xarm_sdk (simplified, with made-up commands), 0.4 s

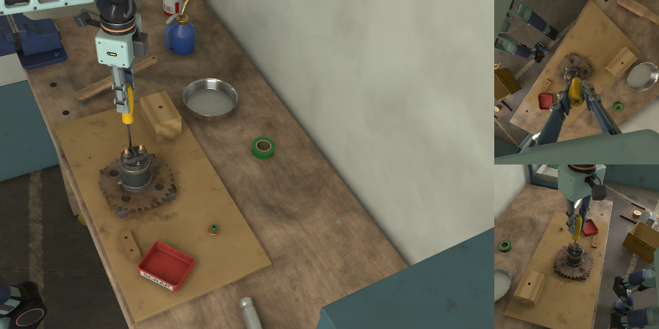R 466 84 284, -1 -1 -100, 59 80 -1, 26. Camera 225 -786 1125, 35 55 -76, 89 -46 8
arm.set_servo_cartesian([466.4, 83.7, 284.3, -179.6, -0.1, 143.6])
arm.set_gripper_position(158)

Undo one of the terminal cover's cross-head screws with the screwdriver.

arm.set_servo_cartesian([465.4, 83.1, 291.4, -179.5, -0.1, 109.9])
arm.set_gripper_position(0)
